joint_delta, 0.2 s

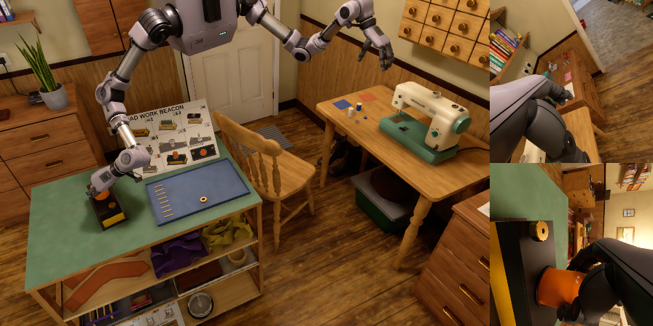R joints -29 39 86 -9 -92 70, 111 -650 124, -70 -20 -68, 26 -97 1, 51, tips 12 14 124, 23 80 126, 5 80 126, -12 43 56, -28 40 51. L joints 41 28 99 29 -102 4, 593 425 471, 0 0 -100, -100 0 0, 96, tips 15 12 123, 26 -105 124, 5 -106 125, -16 -106 122, -40 -102 103. Torso joints 735. Base. Camera 1260 -767 1050, -61 46 -65, 64 77 -5

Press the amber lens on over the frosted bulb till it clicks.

R500502500504496503485t500517498i499490499m500490498r500500500l500500500 L499500501500500500500 B500500500
